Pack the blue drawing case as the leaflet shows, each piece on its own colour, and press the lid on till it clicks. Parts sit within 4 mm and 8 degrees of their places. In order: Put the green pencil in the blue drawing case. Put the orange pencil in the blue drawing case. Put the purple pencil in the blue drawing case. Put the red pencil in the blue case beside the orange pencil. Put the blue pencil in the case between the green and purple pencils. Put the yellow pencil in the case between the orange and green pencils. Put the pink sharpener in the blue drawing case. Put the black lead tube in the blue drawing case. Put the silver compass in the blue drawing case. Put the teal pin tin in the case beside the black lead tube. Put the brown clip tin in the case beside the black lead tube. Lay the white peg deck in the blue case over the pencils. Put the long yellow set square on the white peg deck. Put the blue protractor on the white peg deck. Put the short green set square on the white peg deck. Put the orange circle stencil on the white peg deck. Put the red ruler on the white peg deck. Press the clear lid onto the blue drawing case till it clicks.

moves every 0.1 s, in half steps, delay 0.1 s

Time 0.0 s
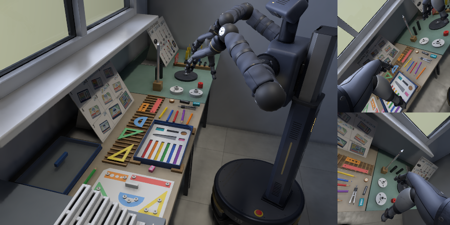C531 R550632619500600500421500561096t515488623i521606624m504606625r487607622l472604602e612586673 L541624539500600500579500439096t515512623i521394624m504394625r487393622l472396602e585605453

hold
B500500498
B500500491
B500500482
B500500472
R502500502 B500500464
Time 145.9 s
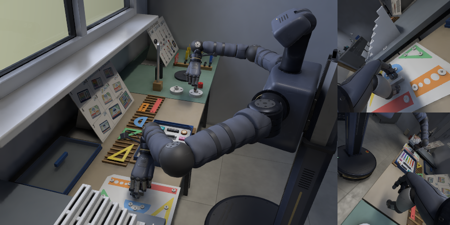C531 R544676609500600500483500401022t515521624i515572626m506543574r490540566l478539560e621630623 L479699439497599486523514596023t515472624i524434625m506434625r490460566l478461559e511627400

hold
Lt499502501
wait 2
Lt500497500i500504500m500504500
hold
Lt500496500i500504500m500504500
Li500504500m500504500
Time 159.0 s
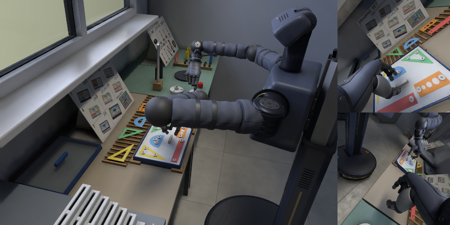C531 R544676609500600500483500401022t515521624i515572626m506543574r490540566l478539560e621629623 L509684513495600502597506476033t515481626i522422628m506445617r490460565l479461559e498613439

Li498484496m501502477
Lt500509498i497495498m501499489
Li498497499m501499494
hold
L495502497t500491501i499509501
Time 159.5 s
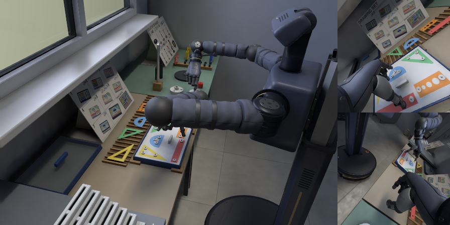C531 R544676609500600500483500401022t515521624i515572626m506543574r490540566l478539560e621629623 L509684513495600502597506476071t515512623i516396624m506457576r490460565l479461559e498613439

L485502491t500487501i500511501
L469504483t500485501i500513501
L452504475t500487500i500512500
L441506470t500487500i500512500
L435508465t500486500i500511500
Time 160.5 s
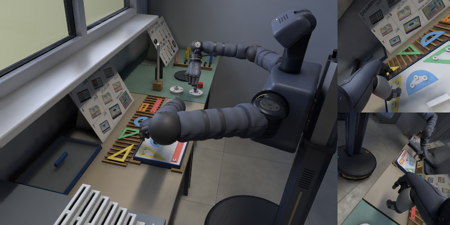C531 R544676609500600500483500401022t515521624i515572626m506543574r490540566l478539560e621629623 L482687499495600501597505475019t515477624i515431626m507456574r490460565l479461559e503614414

L433510464t500497500e513504470
L438506468t500501500i500502500e511500472
L445506471500500500500t500495499i500506499m500500499
L454508475t500498500i500501500m499500500
L464510480500500500500t500495499i500505499
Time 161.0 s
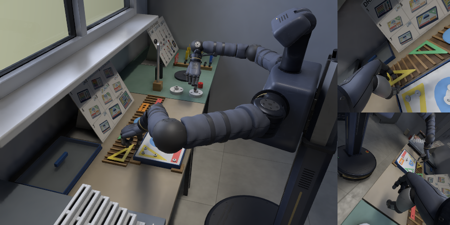C531 R544676609500600500483500401022t515521624i515572626m506543574r490540566l478539560e621629623 L467689491496600501597504475012t515473624i515435626m507456574r490460565l479461559e506614409

L474512488t500501500i500498500
L488516495
L498512499500500500500
L500506500
hold
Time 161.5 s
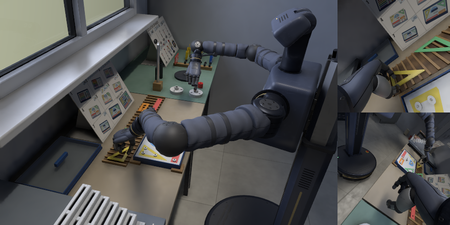C531 R544676609500600500483500401022t515521624i515572626m506543574r490540566l478539560e621629623 L461692488496600501597504475010t515471624i516436625m506456574r490460565l479461559e506616408

hold
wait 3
L502504500
L502510501
L500516502
L500520500
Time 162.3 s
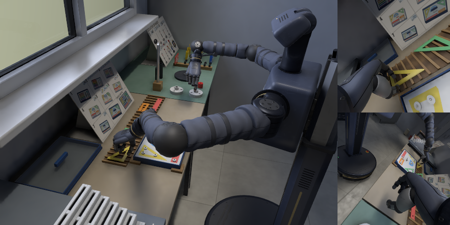C531 R544676609500600500483500401022t515521624i515572626m506543574r490540566l478539560e621629623 L461694488496600501597504475010t515471624i516436625m506456574r490460565l479461559e506617408

L500520500
L500518500
L500514500
L502510500
hold
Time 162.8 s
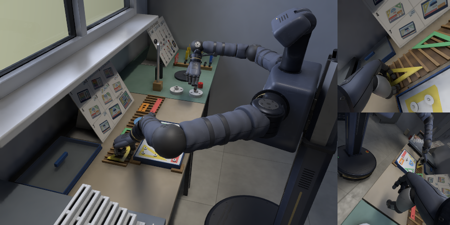C531 R544676609500600500483500401022t515521624i515572626m506543574r490540566l478539560e621629623 L461699488496600501597504475010t515471624i516436625m506456574r490460565l479461559e505619409

L500502500
hold
Lt500500501
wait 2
Lt500496500i500503500
Lt500494500i500504500
hold
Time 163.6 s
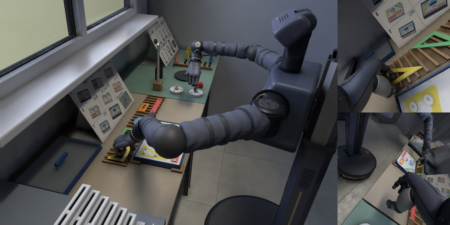C531 R544676609500600500483500401022t515521624i515572626m506543574r490540566l478539560e621629623 L461699488496600501597504475009t514470625i516437625m506456574r490460565l479461559e505619409

Lt500493499i500504500
Lt500493499i500504500
Lt501498499i500501500
Lt501495498i501504498m500501499
Lt501492497i501507497m501500497r500500497l501500497
hold
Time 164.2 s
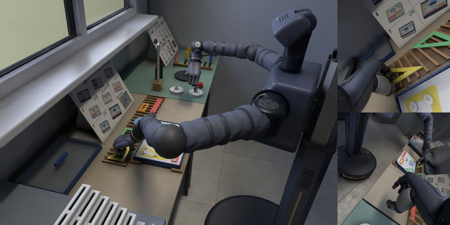C531 R544676609500600500483500401022t515521624i515572626m506543574r490540566l478539560e621629623 L461699488496600501597504475003t515466624i516440625m506456574r490460565l479461559e505619409

Lt501492498m500500497r500500497
Lm500500497r500500497l500500497
Lm500500497
Lm500500497r500500497
Lm500500497l501501500
Lt501495499m500500498
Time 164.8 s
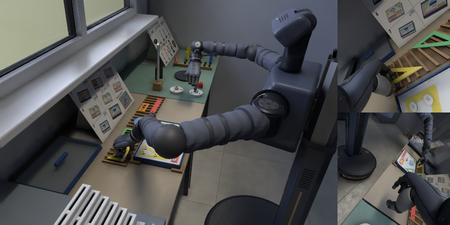C531 R544676609500600500483500401022t515521624i515572626m506543574r490540566l478539560e621629623 L461699488496600501597504475002t515465624i516441625m507456568r491460560l479461554e505619409

hold
hold
hold
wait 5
L500496500
L500486500
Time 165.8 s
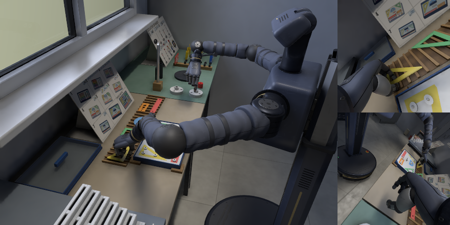C531 R544676609500600500483500401022t515521624i515572626m506543574r490540566l478539560e621629623 L461699488496600501597504475002t515466624i516441625m507456567r491460559l479462555e505619409

L500472500500502500500l500501501
L504462499500506500500e508478483
L512456499500524500500e515476471
L520456499500542500500e524480457
L526470497500550500500e524486459
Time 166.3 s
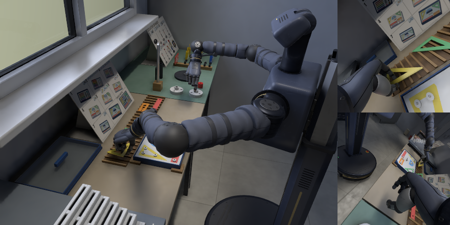C531 R544676609500600500483500401022t515521624i515572626m506543574r490540566l478539560e621629623 L462691488496600501594504467003t515466625i516441625m507456567r491460559l479463555e507615406

L527484499500552500500e521490468
L527492499500554500500
L526494497500554498500
L526494497500554500500e516504475
L526494497500554500500e512508482
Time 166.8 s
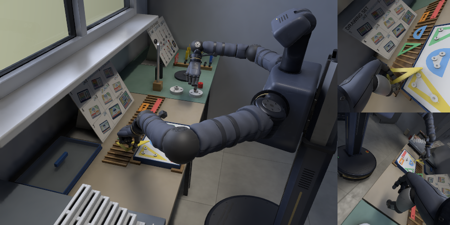C531 R544676609500600500483500401022t515521624i515572626m506543574r490540566l478539560e621629623 L470686488497600502567504426003t515466625i516441625m507456567r491460559l479463555e513613397

L526494497500554500500
L525492500500554500500
L527494499500554500500
L529496499500554500500
L527498499502554500500
